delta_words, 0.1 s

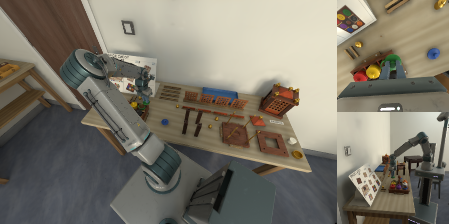R -160 634 601, 1 100 0, 81 0 -58, 16. Base. Head -55 52. Camera 743, 0 79 62, 100 0 0

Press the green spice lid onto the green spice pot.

R left 30 near 8 tipaway 0 close 16 B500500500
